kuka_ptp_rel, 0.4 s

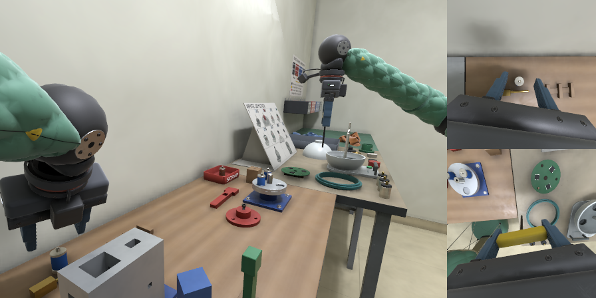R joints -36 95 66 124 -69 112 -149, 502 -502 222, -1 0 -100, 18 -98 0, 79. L joints 122 43 -122 117 -102 57 67, 780 146 67, 49 -10 -86, -19 -98 0, 54. Torso joints 455. Camera 393 293 283, 50 -84 -22, -85 -52 4

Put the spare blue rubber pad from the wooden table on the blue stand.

R: GRIP(69.3)
L: PTP_REL {A1 -1.13, A2 -0.56, A3 -1.43, A4 0.13, A5 -1.88, A6 -0.86, A7 1.22}
